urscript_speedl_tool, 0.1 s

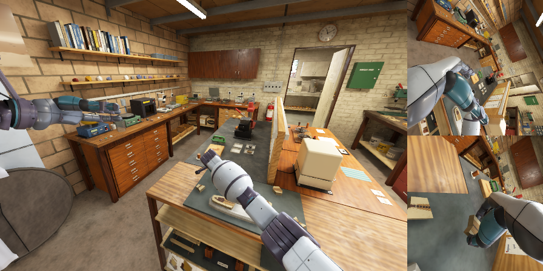R 98 617 793, 46 88 10, -18 -2 98, 33, tips 22 21 153, 21 94 154, 9 54 82. L -272 108 442, 88 14 45, 47 -35 -81, 119, tips 21 14 152, 30 -130 154, 6 -130 154. Camera 700, 0 39 92, 100 0 0

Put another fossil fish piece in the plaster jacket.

speedl(in_tool([-0.009, -0.105, -0.016, -0.50, 0.00, -0.88]), a=5) # right
rq_move(217) # right
set_thumb([0.000, 0.000, 0.000]) # right
set_index([0.000, 0.000, 0.000]) # right
set_middle([0.000, 0.000, 0.000]) # right
speedl(in_tool([0.000, 0.000, 0.000, 0.00, 0.00, 0.00]), a=5) # left
rq_move(0) # left
set_thumb([0.000, 0.000, 0.000]) # left
set_index([0.000, 0.000, 0.000]) # left
set_middle([0.000, 0.000, 0.000]) # left
